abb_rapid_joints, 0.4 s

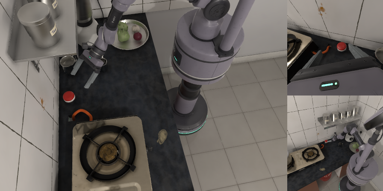R joints 3 62 93 112 40 18, 689 90 163, 65 44 -62, 56 -83 0, 104. Torso joints 281. Camera 490 777 1104, -9 -49 -87, -98 18 0
MoveAbsJ [3.0,61.6,92.7,111.6,39.7,17.7], vmax, fine, tool0;
g_MoveTo 103.9;
Set_torso [280.6];

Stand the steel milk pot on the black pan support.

MoveAbsJ [12.7,64.9,86.0,98.4,40.7,25.9], vmax, fine, tool0;
